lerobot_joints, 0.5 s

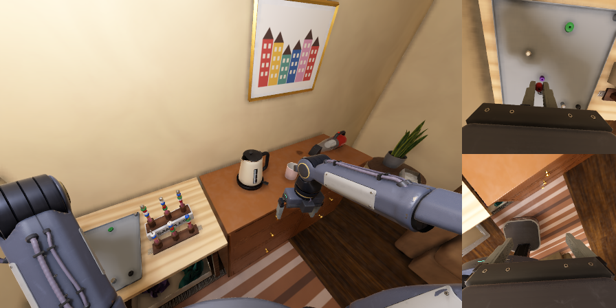R joints 7 4 11 112 -23 67 14, 364 -253 1063, 0 -1 -100, 0 -100 1, 110. L joints 19 36 -49 88 21 51 -45, 338 581 907, 1 0 -100, 41 -91 0, 15. Torso joints 533. Base. Camera 59 -4 1568, 80 -4 -60, -5 -100 0
{"right_j1.pos": 7.2, "right_j2.pos": 3.7, "right_j3.pos": 11.4, "right_j4.pos": 112.2, "right_j5.pos": -23.0, "right_j6.pos": 67.2, "right_j7.pos": 13.9, "right_grip.pos": 100, "left_j1.pos": 18.5, "left_j2.pos": 35.5, "left_j3.pos": -49.4, "left_j4.pos": 87.6, "left_j5.pos": 20.7, "left_j6.pos": 50.7, "left_j7.pos": -44.8, "left_grip.pos": 13, "t1.pos": 533.4, "forward.pos": 0.0, "left.pos": 0.0, "turn_left.pos": 0.0}

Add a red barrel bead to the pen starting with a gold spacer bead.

{"right_j1.pos": 7.2, "right_j2.pos": 3.7, "right_j3.pos": 11.4, "right_j4.pos": 112.2, "right_j5.pos": -22.9, "right_j6.pos": 67.2, "right_j7.pos": 13.8, "right_grip.pos": 100, "left_j1.pos": -6.0, "left_j2.pos": 28.3, "left_j3.pos": -57.8, "left_j4.pos": 103.4, "left_j5.pos": 13.8, "left_j6.pos": 46.2, "left_j7.pos": -29.6, "left_grip.pos": 0, "t1.pos": 533.3, "forward.pos": 0.1, "left.pos": -0.1, "turn_left.pos": 0.0}
